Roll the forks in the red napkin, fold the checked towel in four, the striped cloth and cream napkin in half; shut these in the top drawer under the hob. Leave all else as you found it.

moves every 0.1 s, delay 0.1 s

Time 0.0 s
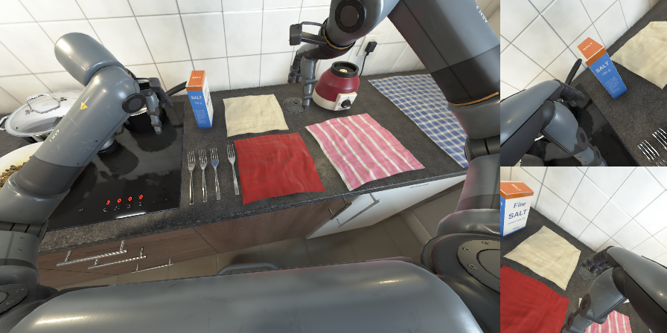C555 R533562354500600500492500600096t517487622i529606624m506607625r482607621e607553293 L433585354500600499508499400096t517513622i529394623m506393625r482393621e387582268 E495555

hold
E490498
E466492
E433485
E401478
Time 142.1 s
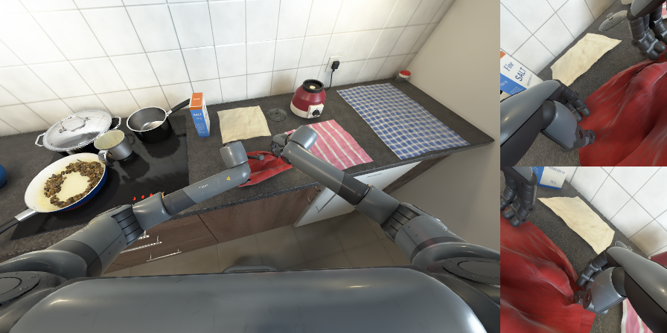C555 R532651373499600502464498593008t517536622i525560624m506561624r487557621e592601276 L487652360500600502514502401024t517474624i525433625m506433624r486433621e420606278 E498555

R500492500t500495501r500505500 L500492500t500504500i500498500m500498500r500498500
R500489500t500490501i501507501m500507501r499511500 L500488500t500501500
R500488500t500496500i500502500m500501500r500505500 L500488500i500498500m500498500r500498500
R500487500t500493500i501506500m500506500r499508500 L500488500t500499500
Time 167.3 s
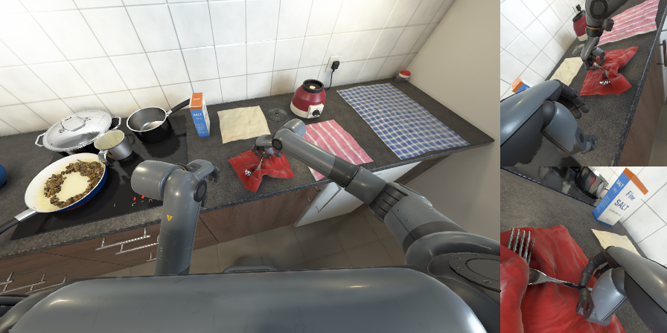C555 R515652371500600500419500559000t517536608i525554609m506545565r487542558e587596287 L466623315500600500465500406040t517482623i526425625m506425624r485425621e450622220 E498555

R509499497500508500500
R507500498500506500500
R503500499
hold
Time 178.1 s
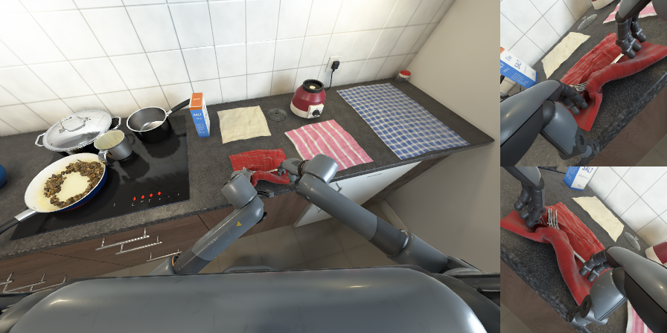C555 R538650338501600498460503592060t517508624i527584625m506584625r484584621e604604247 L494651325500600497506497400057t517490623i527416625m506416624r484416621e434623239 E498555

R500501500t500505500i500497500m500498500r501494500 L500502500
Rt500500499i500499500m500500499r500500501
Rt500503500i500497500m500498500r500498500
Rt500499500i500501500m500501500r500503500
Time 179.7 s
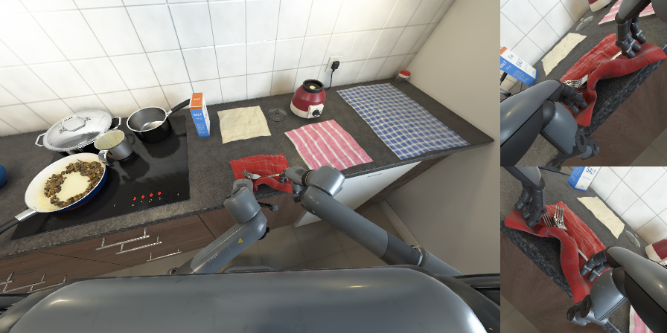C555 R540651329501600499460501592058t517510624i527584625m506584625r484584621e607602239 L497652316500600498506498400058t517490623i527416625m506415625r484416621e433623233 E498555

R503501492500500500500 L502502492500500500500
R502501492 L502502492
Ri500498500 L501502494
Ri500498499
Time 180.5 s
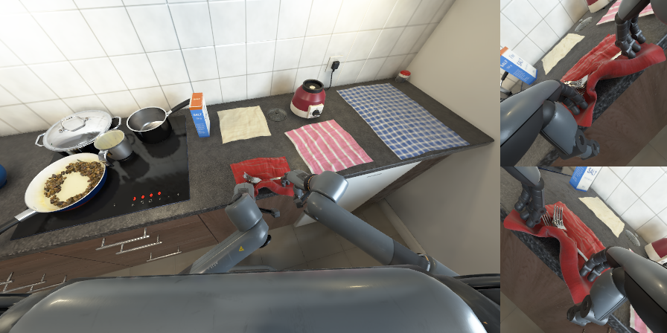C555 R540651326501600499460501591057t517510624i527582624m506584624r484584621e608601235 L498652312500600499506499400058t517490623i527416625m506416625r484416621e433623230 E498555

R501501499506500503500i500501501 L499502499505500500500
R501501498510500505500 L500502498511500500500e487498494
R501500497513500506500 L501501498514499501500
R501500498514501506500t500499500r500499500 L500500498515499501500
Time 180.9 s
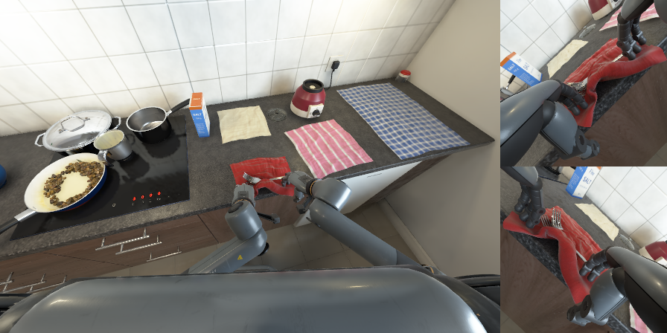C555 R540651325496599509460490591058t517510624i527584625m506584625r484584621e607600229 L497652312499599510506510401057t517490623i527416625m506417625r484416621e430622229 E498555

R500502498515501506500t500503500i500498500m500499500r501494500 L500501499516500501500m500499500
R500503499515500506500t500501500i500499500r500499500 L500503499516501501500i500501500r500501500
R500504499515500507500t500503500i500498500m500499500r500496500 L500504500516500501500
R499505499515500507500t500499500i500499500r500503500 L501505501516500501500t500499500
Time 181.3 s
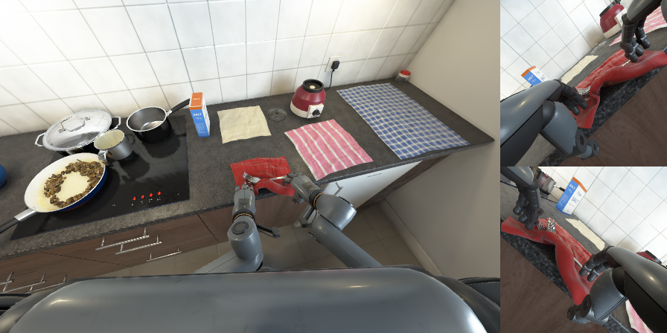C555 R540651326487594531462466586056t517511624i527583625m506583625r484581621e601602215 L498652313497594534506534406057t517490623i527416625m506417625r484416621e424621226 E498555

R498506500515500506500i500501500r500502500 L500506501517500501500
R498507500515500506500t500499500i500501500 L500507501517500501500
R497507500515500507500 L500507502516500501500m500501500e493498511
R497507501515500507500 L500507503516501501500t500499500i500501500r500501500
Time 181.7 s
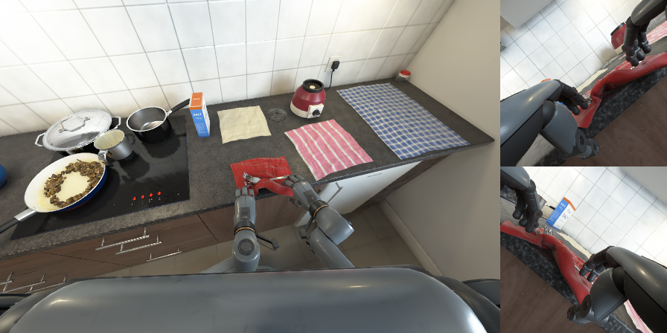C555 R540654326478583551466444576056t517510624i527583625m506583625r484583621e587607203 L498655314496583556505556418056t517490623i527417625m506416625r484417621e421620227 E498555

R498507502515500507500t500504500i500498500m500499500 L499507503516501501500
R498507501515500507500t500501500i500499500r500499500 L499507503516500501500
R498505501515500507500t500504500i500497500m500498500 L500505503516500501500m500501500
R498503501514500506500t500501500i500499500m500498500r500498500 L501504503515500500500t500498500i500502500m500502500r500502500
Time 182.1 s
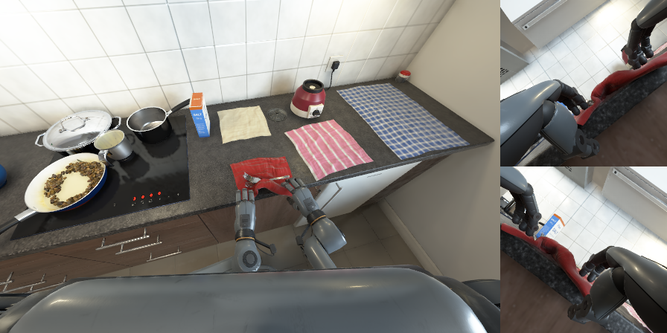C555 R539656327470566569473425561053t517512624i527582625m506582625r484583621e573611199 L498657316495566575503575434055t517489623i527418625m506417625r484417621e420620232 E498555

R498501502509500504500t500505500i500497500 L500502504509500500500t500494500i500503500
R498500503t500501500m500498500r500498500 L500500505t500498500i500502500m500502500r500502500
R499498503t500504500i500497500r500498500 L500498506t500495500i500503500m500502500r500502500
R499498503t500499500i500499500 L500498505t501487498i499508499m500505499
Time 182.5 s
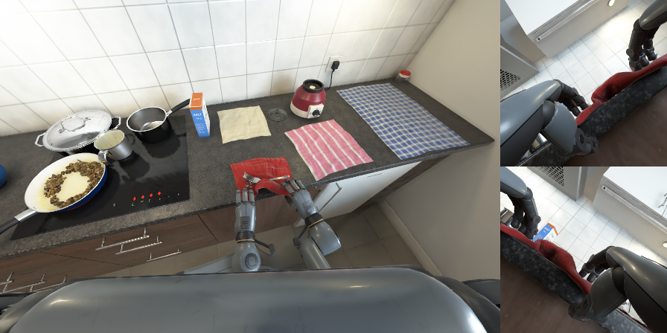C555 R538656328467557575477418552048t517515624i526579625m506580625r484581621e568613201 L498657318495557582503582443049t517486624i527420625m506419625r484419621e422620236 E498555

Ri500501500 Lt500496500i500502500m500502500
Ri500501500 L499499501t500504500i500498500m500499500
Lm500498500
Lt500504500m500499500
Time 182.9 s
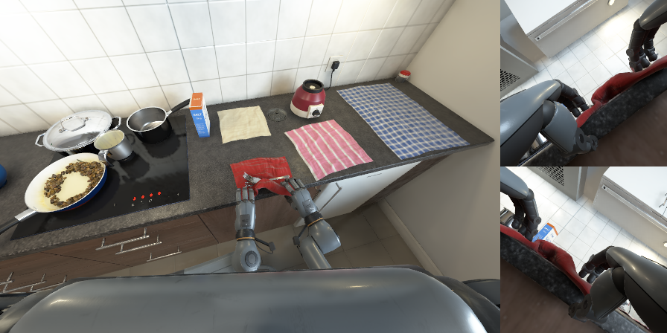C555 R538656329467557575477418552048t517515624i526579625m506580625r484580621e568613202 L497657319495557582503582443046t517484623i526422624m506421625r485421621e422620236 E498555

hold
Lt500501500
R500499499t500501500i500499500r500496500 Lt500499500r500504500
R500497498t500506499i500497500m500498500 L500499499t500494500i500503500m500501500
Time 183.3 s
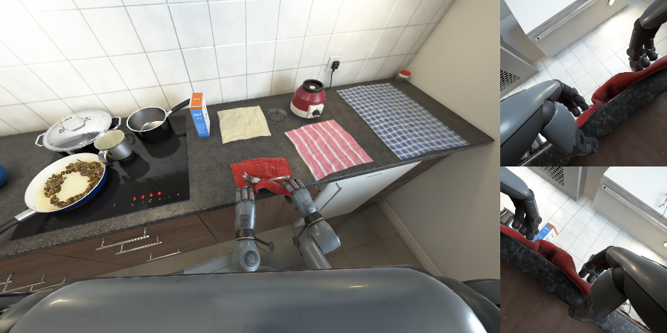C555 R538656328467557575477418552048t517515624i526579625m506580625r485579621e568613202 L497657319495557582503582443049t517487623i526421624m506421625r485421621e422620236 E498555

R501497498t500503500r500498500 L500497498t500489500i500505500m500503500r500505500
R501497498t500505500i499495500m500495500r500496500 L500496497t500493500i500503500m500502500
R501497498t500504500i499494500m500495500r500495500 L501497497t500494500i500503500m500503500r500503500
R501497498t500504500i499494500m500495500r500495500 L501497498t500495499i500503500m500503500r500504500
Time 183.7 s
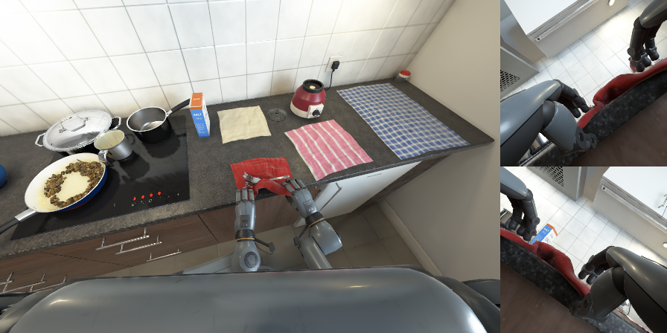C555 R538655328467557575477418552040t517519624i526574625m506576625r485575621e568613201 L497656318495557582503582443039t517479624i526425624m506423625r485426621e421620236 E498555

R501497499t500504500i499494500m500495500r500495500 L500497499t500495499i500504500m500504500r500504500
R501497499t500504500i500495500m500495500r500495500 L500497499t500495499i500505500m500504500r500504500
R501498498t500504500i500495500m500495500r500495500 L500498498t500494499i500505499m500504499r500503500
R500498498t500505500m500495500r500496500 L500498498t500497500i500503500r500503500
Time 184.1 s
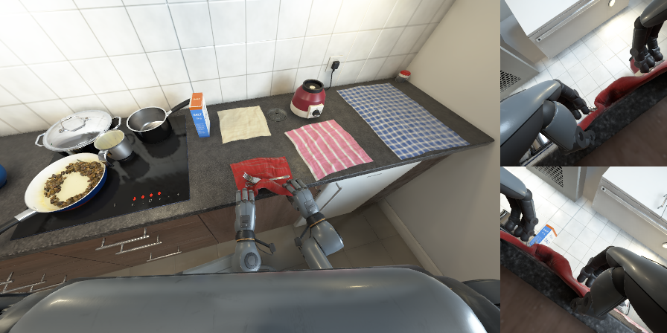C555 R538653327467557575477418552028t517524624i525567625m506570625r486568621e569612200 L498654317495557582503582443028t517474623i526430624m506428624r485431621e421620235 E498555

R500498499t500505500i500496500m500495500r500495500 L500497498t500497500i500502500m500503500r500503500
R501498499t500505500i500497500m500495500 L500497499t500497500i500502500r500503500
R501497499t500505500i500495500m500495500r500495500 L500498499t500500501i500502500m500503501r500505500
R501497498t500502499i500498499m500499499r500495500 L500498498t500500501i500503500m500508500r500505500
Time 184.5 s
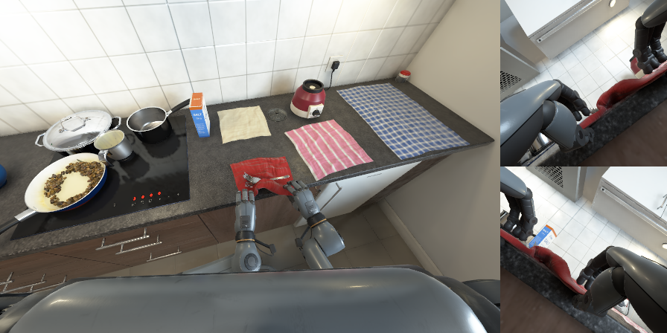C555 R539653326467557575477418552017t517530624i525563625m506564625r486563621e569612199 L498653317495557582503582443021t517470622i525433624m506431624r486434621e420620235 E498555

Rt500506498i500495499m500498499r501494500 L500498498t500499501i499508501m500511500r500505500
R501499498t500505500i500497500m500495500r500497500 L500498498t500497501i499509501m500505500r500505500
R501498498t500503500i500496500m500496500r501494500 L500499498t500496500i500505500m500505500r500506500
Rt500503501i500501500m500496501r501494500 L500499498t500495500i499507499m500505500r500506500
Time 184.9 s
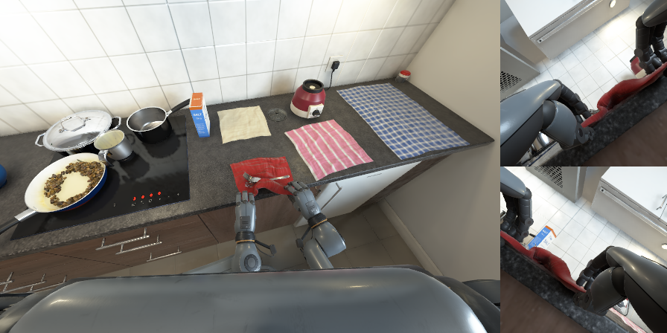C555 R539652326467557575477418552011t517533624i525560625m506559624r487557621e570611198 L498652316495557582503582443012t517469624i525441625m506440625r486441621e420620234 E498555

Rt500506499m500495500r501494500 Lt500495500i499507500r501506500
Rr501494499 Lt500495500i500505500m500505500r501506500
Rt500507500m500494500 Lt500495500i499506500m500505500r501506500
Rm500495500 Lt500494500i499506499m500505500r500505499
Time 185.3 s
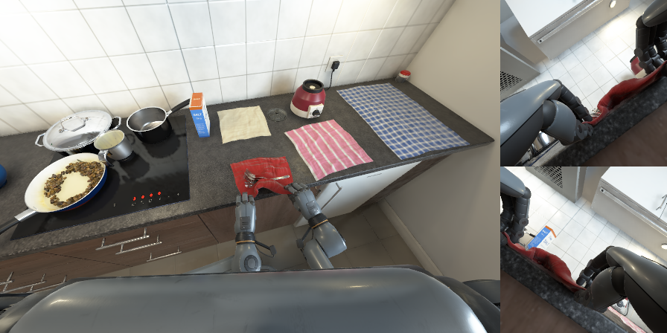C555 R539652325467557575477418552004t517537623i525561625m506554625r487549621e570611198 L498652315495557582503582443001t517463624i524447625m506446625r487448621e420620234 E498555

Rt500505500m500494500r500499500 Lt500494500m500506500
Rt500507499m500494499 Lt500495499i500504499m500502499
Rt500507498i500496499m500497498r500502500 Lt501487496i499507497m500505497r500501500
Rt501514496i499492498m500495497r500501500 Lt502480494i499511496m500507497
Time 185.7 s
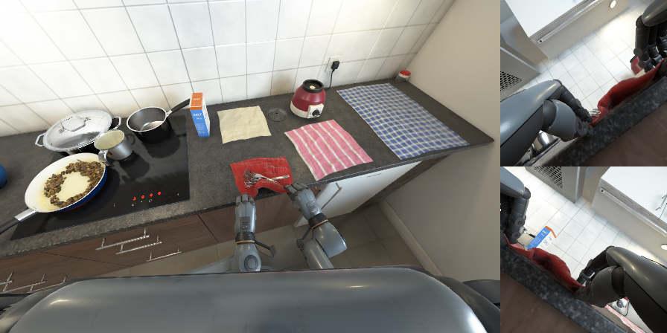C555 R539651325467557575477418552001t517540625i525561625m506552626r487548621e570611198 L498652316495557582503582443000t517463625i524448625m506448625r487452621e420620234 E498555

Rt502519493i499489497m500493496 Lt502478492i499513495m500508497
Rt502519493
Lt502478492i499513495
hold
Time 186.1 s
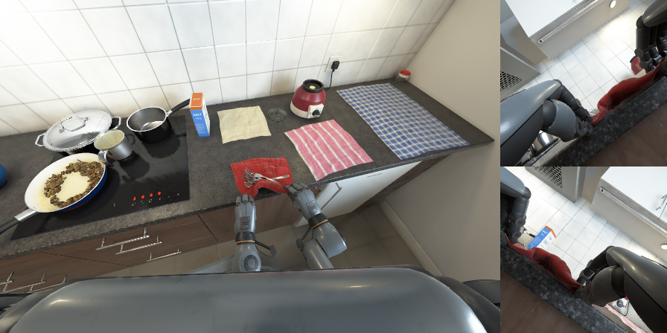C555 R539651325467557575477418552000t517541624i525560625m506552626r487549621e570611198 L498652316495557582503582443000t517463625i524449625m506449626r487453621e420620234 E498555

R500499500 L500499501
R500495502497500498500 L499496501497500500500
R500490504494500497500m500492496 L498492501493500500500
R500489504492500497500 L498490501492500499500
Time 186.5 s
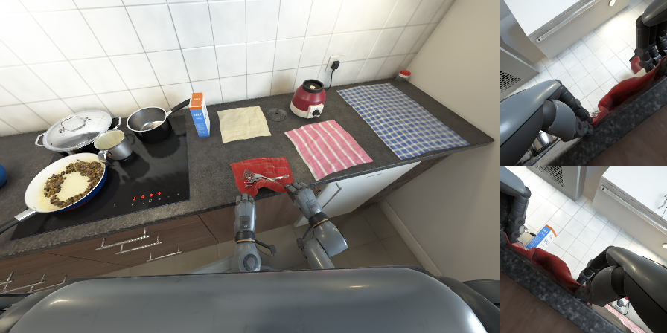C555 R539650326468560574476420555000t517541624i525560625m506552626r487549621e570610197 L497651316495560580503580440000t517463625i524449625m506449626r487453621e420620233 E498555

R501490505492500496500 L498490502492500499500
R501491506492500496500 L499492503491500499500
R501492507492500496500 L498493504491500499500
R501493508491500496500 L498494505491500500500
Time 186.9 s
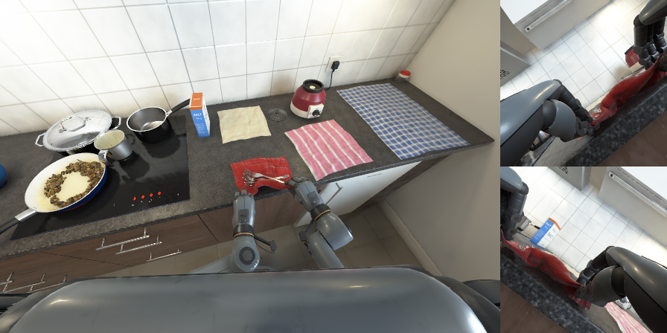C555 R539646328471570566472428564000t517541624i525560625m506552626r487549621e577609198 L497648316496570571504571430000t517463625i524449625m506449626r487453621e418619231 E498555

R500494510491500496500 L498494505490500500500
R500495511491500496500 L498495505490500499500
R500496511492500496500 L498496506491500499500
R500498507495500497500 L499498504
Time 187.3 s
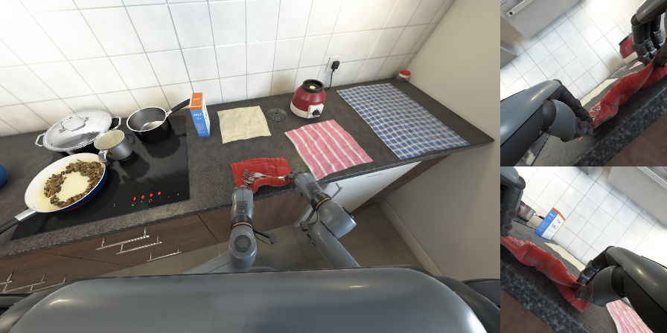C555 R540644332476580556468439573000t517541624i525560625m506552626r487549621e587608205 L496646318496580560505560420000t517463625i524449625m506449626r487453621e419619229 E498555

R500499502
L499500500500500500500
hold
hold
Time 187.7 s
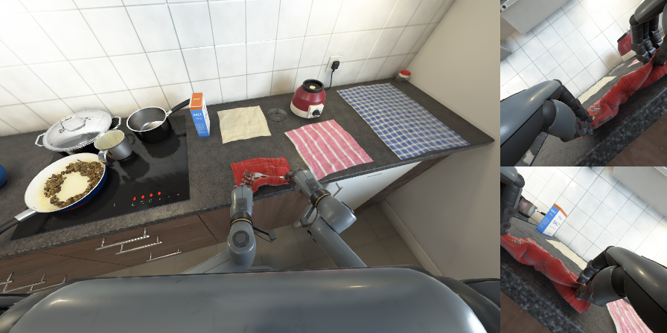C555 R540644333477581553467442575000t517541624i525560625m506552626r487549621e590608208 L495646319497582558505558418000t517463625i524449625m506449626r487453621e419619228 E498555

hold
R501499504497500499500 L500499502499500500500
R501497508495500498500 L500498503497500500500
R501496510495500497500 L500498504497500500500
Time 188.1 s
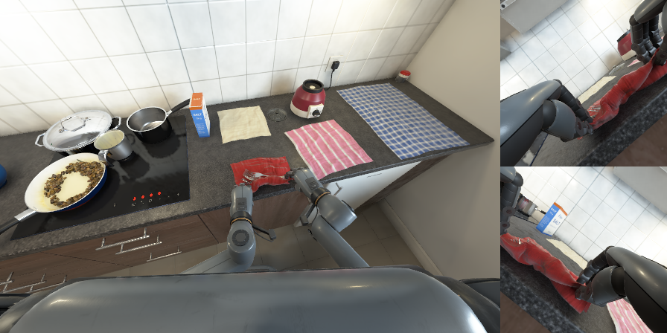C555 R540643334478583551467444576000t517541624i525560625m506552626r487549621e592608210 L495645320497582557505557418000t517463625i524449625m506449626r487453621e419619229 E498555

R501496510495499497500 L500498504497500500500
R501495509494499498500 L501498503497500500500
R502495509494500498500e519492523 L501498503497500500500
R502496509495500497500e516492522 L500498503497500500500
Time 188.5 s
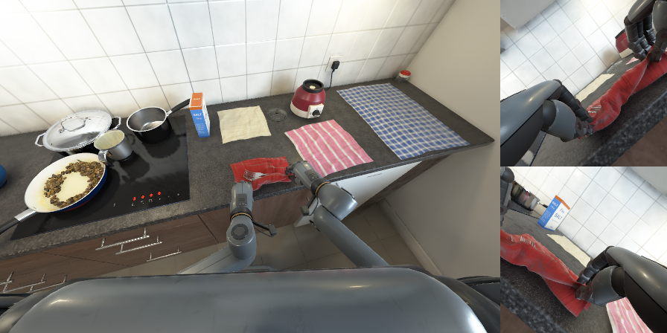C555 R541641339481588543465453581000t517542624i525559625m506552626r487549621e601605221 L496645321497585552505552415000t517463625i524449625m506449626r487453621e421620229 E498555

R501496509495500498500e514493521 L500498503498500500500
R500497506497500499500e508495513
hold
R500500499
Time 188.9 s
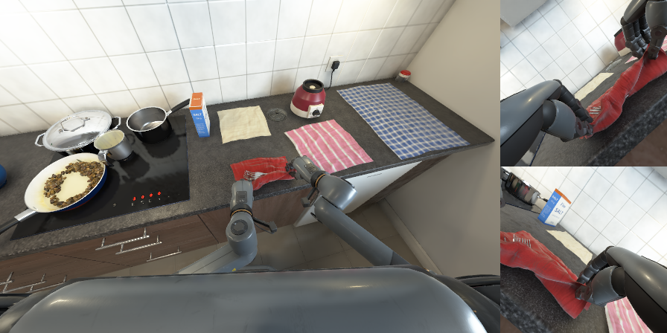C555 R541641341483591539464457583000t517542624i525559625m506552626r487549621e605603226 L496644322497586550505551414000t516463625i524449625m506449626r487453621e422620229 E498555

hold
hold
L500500501499500500500
R500499502
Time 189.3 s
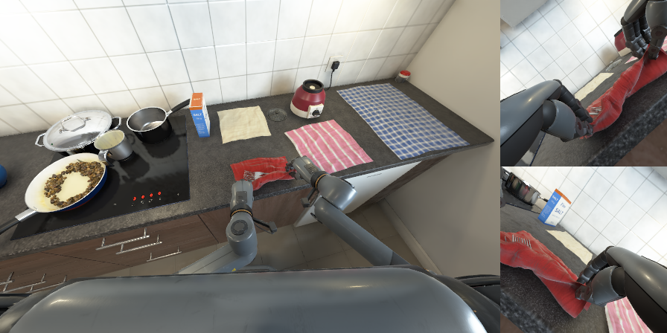C555 R541641341483590539464457583000t517542624i525559625m506552626r487549621e605603227 L496644322497586550505551414000t516463625i524449625m506449626r487453621e422620230 E498555

R499498504
R499498504t502516494m500493497
R499498502t501507497i500495499m500498498r500504500
Rt500498499i500498500m500503499r499508500
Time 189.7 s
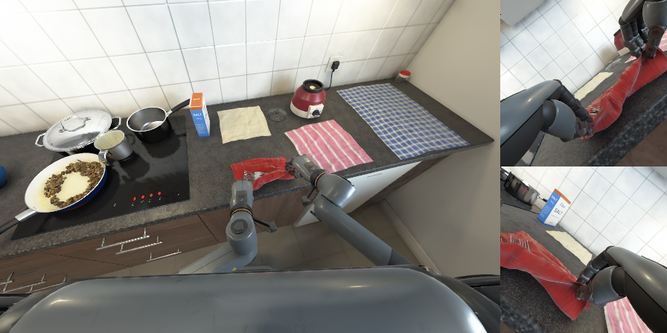C555 R541640342483590539464457583000t517542624i525559625m506552626r487549621e605603228 L496644322497587550505550413000t516463625i524449625m506449626r487453621e422620230 E498555

R500500500t500494500i500499500m500505499r499508500
Rt499494500m500505499
hold
hold
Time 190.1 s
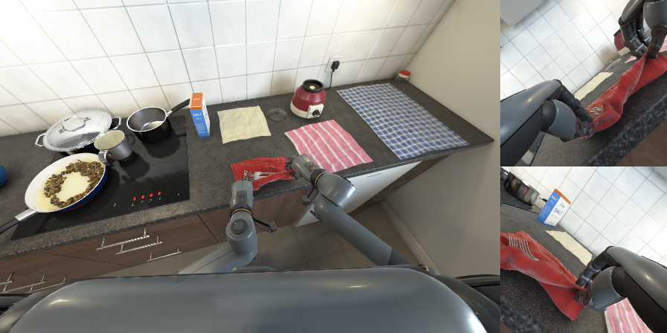C555 R541640342483590539464457583005t517536624i524558625m506557624r487557621e605603228 L496644322497587550505550413000t516463625i524449625m506449626r487453621e422620230 E498555

hold
Rt500498500i500503500m500502501r500503500
hold
Rm500502500
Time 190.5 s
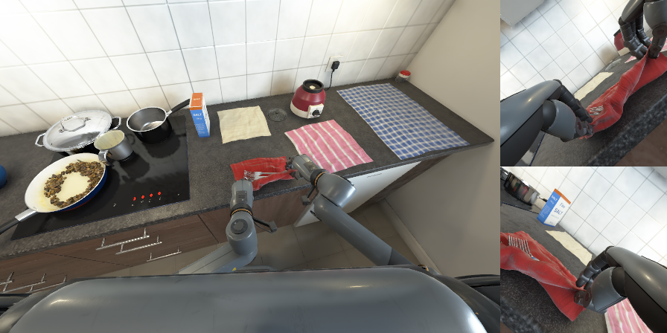C555 R541640342483590539464457583008t516534624i525559625m506559625r486559621e605603228 L496644322497587550505550413000t516463625i524449625m506449626r487453621e422620230 E498555

hold
Rt500497500i500503500m500503500r500503500
Rm500503500
hold
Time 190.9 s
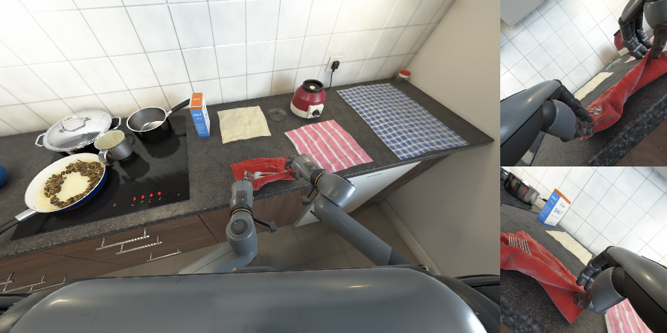C555 R541640342483590539464457583013t516532624i525562625m506562625r486562621e605603228 L496644322497587550505550413000t516463625i524449625m506449626r487453621e422620230 E498555

hold
hold
R500501500
R500502500
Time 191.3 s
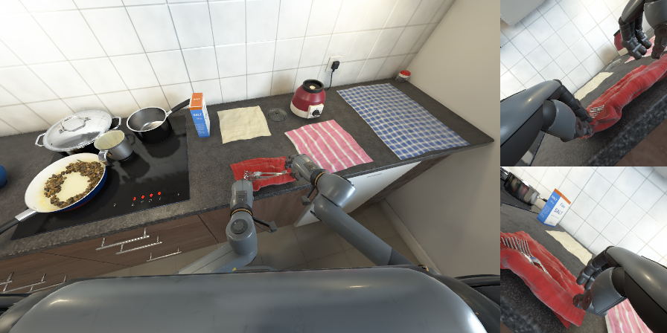C555 R541640342483590539464457583016t516530624i525563625m506563625r486563621e605603228 L496644322497587550505550413000t516463625i524449625m506449626r487453621e422620230 E498555

hold
hold
hold
R500501499t501503500i500499500r500498500
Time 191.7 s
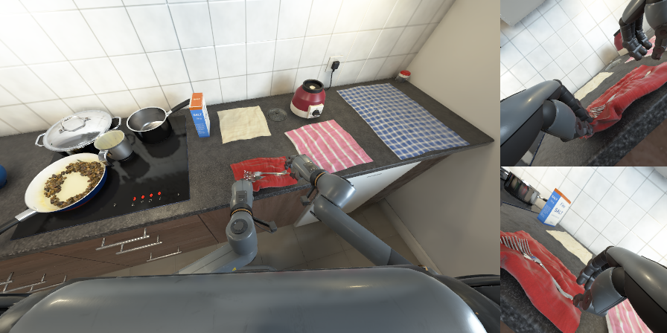C555 R541640342483590539464457583016t516530624i525563625m506563625r486563621e605603228 L496644322497587550505550413000t516463625i524449625m506449626r487453621e422620230 E498555

R500502499t501508498i500496499m500498499r500495500
R500503499t500505500i500495500m500495500
hold
Rt500499500i500501500m500501500
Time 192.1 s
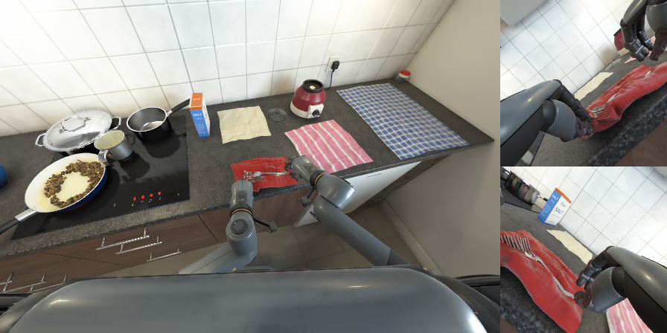C555 R541641342483590539464457583007t517536623i525559625m506560624r486559621e604603228 L496644322497587550505550413000t516463625i524449625m506449626r487453621e422620230 E498555

R500500500t501506499i500496499m500499500r500495500
Rt500502500i500497500m500498500r500498500
Rt500503500i500496500m500496500r500495500
R500501499t500503500i500496500m500495500r500496500
